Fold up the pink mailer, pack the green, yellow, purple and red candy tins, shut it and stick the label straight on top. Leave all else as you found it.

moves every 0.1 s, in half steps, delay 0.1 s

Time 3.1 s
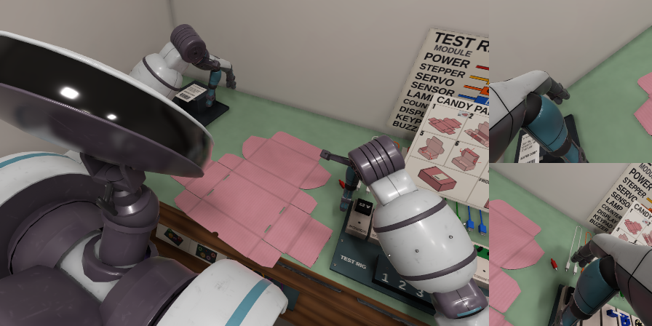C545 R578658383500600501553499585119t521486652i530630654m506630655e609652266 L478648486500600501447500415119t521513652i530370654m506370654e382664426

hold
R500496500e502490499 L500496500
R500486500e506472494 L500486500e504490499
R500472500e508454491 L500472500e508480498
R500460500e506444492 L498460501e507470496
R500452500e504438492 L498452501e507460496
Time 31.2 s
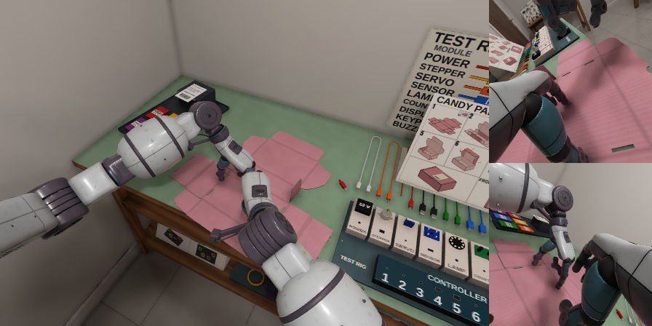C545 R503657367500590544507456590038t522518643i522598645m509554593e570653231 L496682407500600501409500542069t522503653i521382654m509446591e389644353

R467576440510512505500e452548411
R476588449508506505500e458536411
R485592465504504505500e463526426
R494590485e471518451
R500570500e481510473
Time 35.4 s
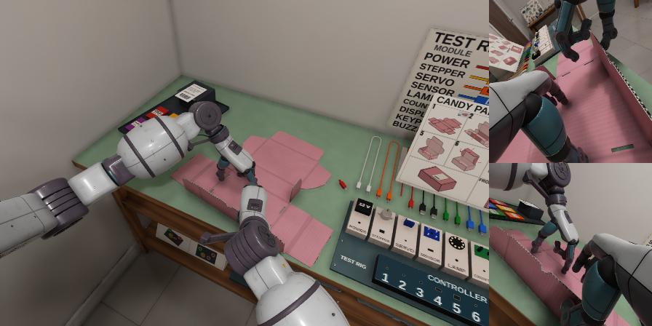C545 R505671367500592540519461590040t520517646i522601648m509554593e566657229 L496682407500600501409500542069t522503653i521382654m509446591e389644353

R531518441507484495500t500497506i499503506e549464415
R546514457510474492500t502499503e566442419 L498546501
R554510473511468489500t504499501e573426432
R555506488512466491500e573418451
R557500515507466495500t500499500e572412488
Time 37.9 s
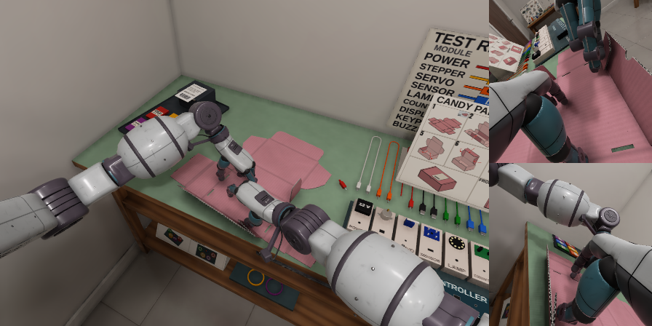C545 R498670373469587538445451567046t521513653i521604654m509554593e598606250 L496682407500600501409500542069t522503652i521382654m509446591e389644353

R535494519500510500500
R555492522498516501500
R568494515500520500500
R570504504500522500500
R567510492500522500500
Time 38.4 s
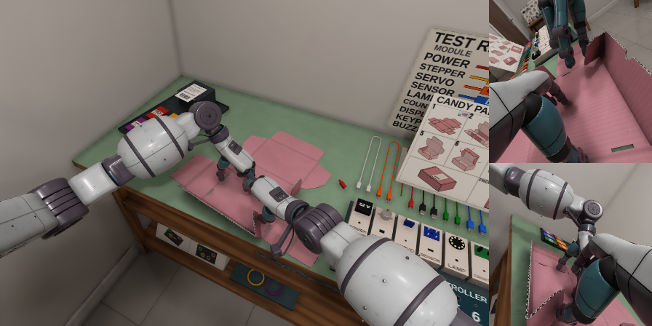C545 R512667376475587542455451575047t522512653i521604654m509554593e598613240 L496682407500600501409500542069t522503652i521382654m509446591e389644353

R559504480500520500500t500501498i501497495
R551486466500514500500t500505492i501495492
R542474458498514501500i501496492
R536480459493520503500t500503494i501498495
R531496463486528503500t500502498i500500499
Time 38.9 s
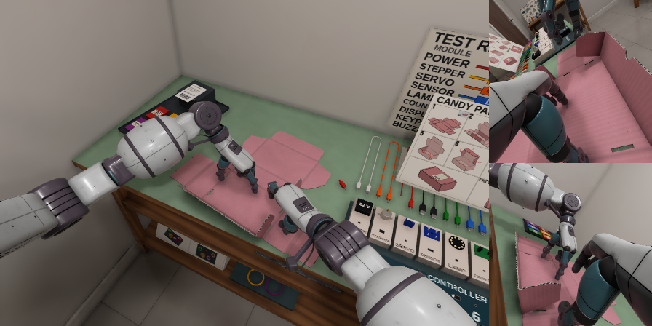C545 R526663365481588544469452582039t522517645i522598646m509554593e598618221 L496682407500600501409500542069t522503652i521382654m509446591e389644353

R527506470484532504500t500501498i500500499
R523514476486534503500t499501498
R520516480486534503500t500500498
R520516480486534503500
R520518480484534504500e485524489
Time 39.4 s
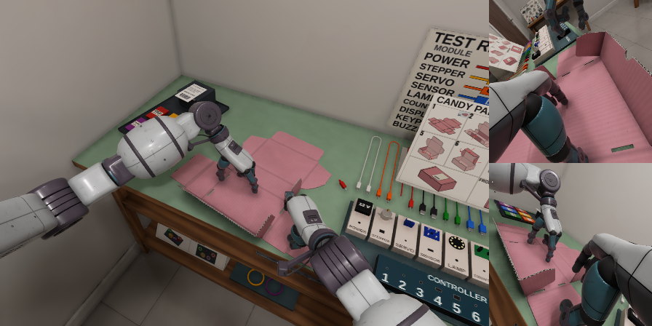C545 R533664356490592537499463593038t522518643i522598645m509554593e593627211 L496682407500600501409500542069t522503652i521382654m509446591e389644353

R521526481484532504500
R520538484485530501500
R517554487487526501500
R510566498494514500500
R505562507
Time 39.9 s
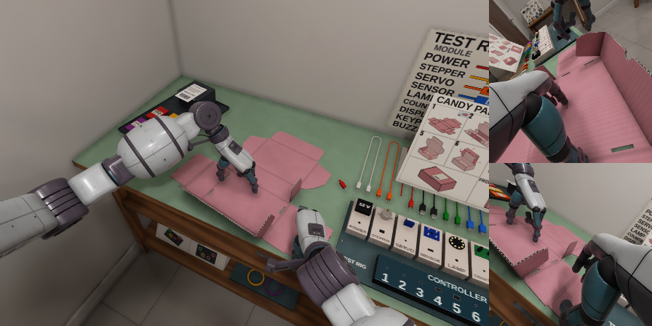C545 R538675351495596529522473594038t522518643i522598645m509554593e588634208 L496682407500600501409500542069t522503652i521382654m509446591e389644353

R500538506
R500514506
hold
hold
R502506506
R502510506
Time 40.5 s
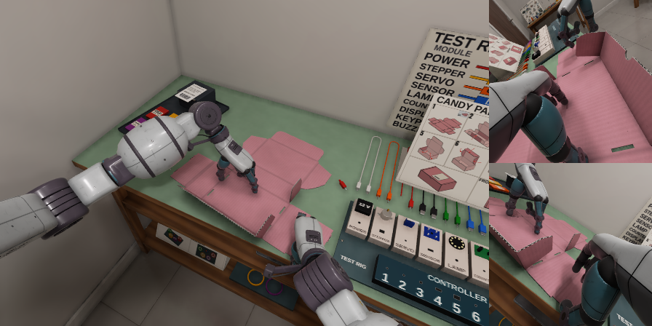C545 R537679351496596529522473594038t522518643i522598645m509554593e586636208 L496682407500600501409500542069t522503652i521382654m509446591e389644353

R504514505
R502518506498502501500
R502518506
R502514506
R502512506
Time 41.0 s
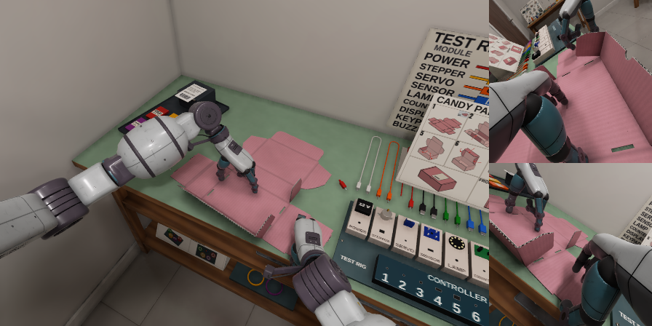C545 R538682351496596529523473594038t522518643i522598645m509554593e586637207 L496682407500600501409500542069t522503652i521382654m509446591e389644353

R502512506
R503512507t500499501
R504512511
R508510514
R510512515t500499501
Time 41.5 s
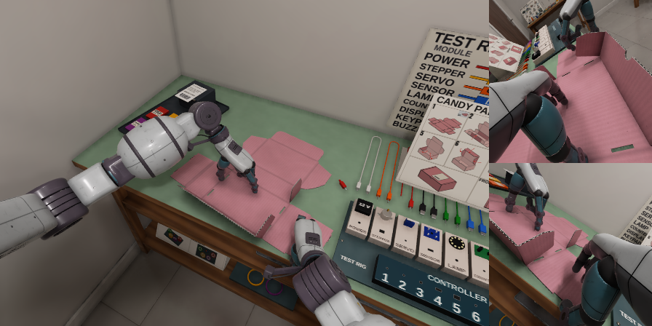C545 R538682351496596528523474594038t522518643i522598645m509554593e586637208 L496682407500600501409500542069t521503652i520382654m509446591e389644353

R510512515
R508510514
R507510512
R507510512
R507510512
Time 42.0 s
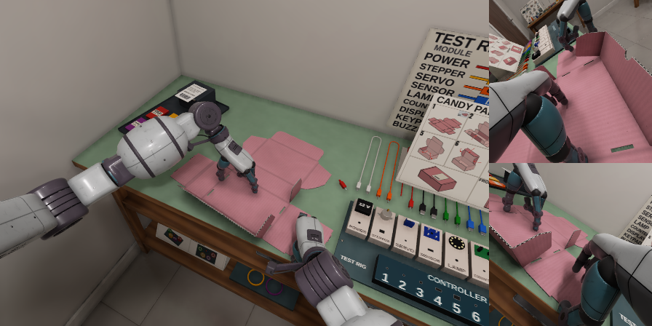C545 R539682353495596528523474594039t524516644i522598645m509554593e586637209 L496682407500600501409500542069t521503652i520382654m509446591e389644353

Rt497501500
Rt497502500
Rt497503500
Rt497503500
Rt496503499
Rt496504499
R506510511
R507506512500498496500t496504499
R508502514498498494500
R504494516496500491500t497504498
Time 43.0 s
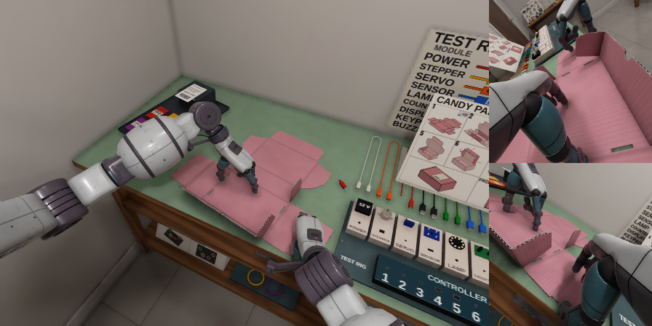C545 R539682353497596527522475594039t522517644i522598645m509554593e586637211 L496682407500600501409500542069t521503652i520382654m509446591e389644353

R499484515492500486500t497504498
R494474517486498480500t498504498
R489466521479500474500
R482464526478500470500
R477464530477498468500t499503498
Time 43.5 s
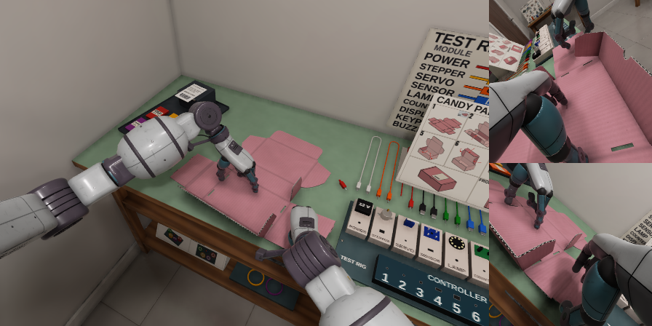C545 R538675355514598515519482597038t521518644i522598645m509554593e585638226 L496682407500600501409500541069t522503653i519382654m509446591e389644353

R473464531475500469500t500503498e482496611
R470466535478500470500
R468470534484498474500t501504499
R475484518494494479500t501502500
R493506492512490487500t501498501
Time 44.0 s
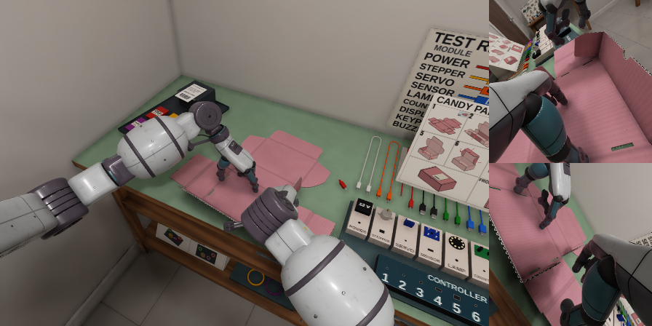C545 R531665361538592500515494599035t521521642i522598645m509554593e579638249 L496682407500600501409500541069t522503653i519382654m509446591e389644353

R511522472526486495500t501497501
R526528460530486499500
R538532458526490507500e538480381 L497546499
R550540457520496514500e537470383
R556548466515498516500e529470395
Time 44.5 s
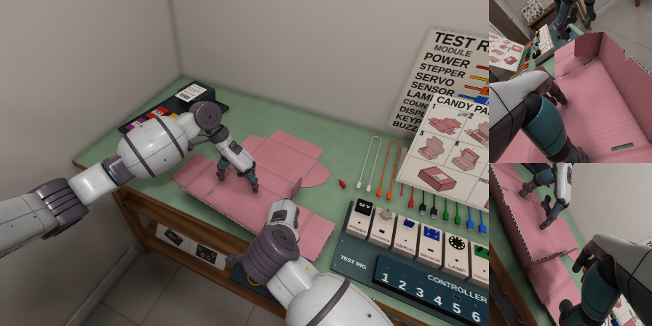C545 R536670352539589523505473596038t522518643i522598645m509554593e588635222 L496682407500600501409500541069t522503653i519382654m509446591e389644353

R545558483513498517500e513482422
R532554505509500514500
R530528527
R521492539497500499500
R501454536491500488500
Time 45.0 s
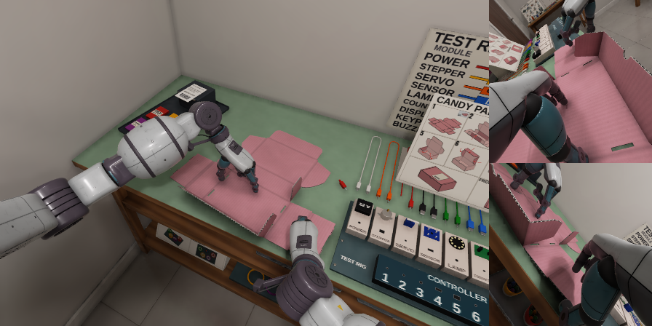C545 R545680351530590531508466594040t523516643i522598645m509554593e590632214 L496682407500600501409499541069t523503653i519382654m509446591e389644353

R481430535487500482500e501494577
R464424541484500480500t499504500e494498596
R454432547484500480500e482506611 L494548496
R445442553484500480500t499505499e470512625
R437452558483500479500t500505498e459512633
